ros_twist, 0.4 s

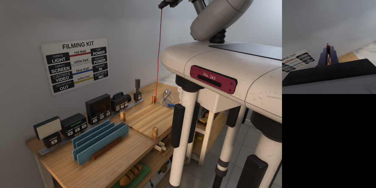R 694 -81 669, 91 16 -39, 17 -99 0, 10. Base. Camera -280 520 606, 82 -40 -42, -43 -90 1

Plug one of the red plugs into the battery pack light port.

twist: {linear: {x: -0.093, y: 0.075, z: -0.061}, angular: {x: -0.06, y: 0.25, z: 0.15}}
gripper: {position: 0.000}
cmd_vel: {linear: {x: 0.000, y: 0.000}, angular: {z: 0.000}}
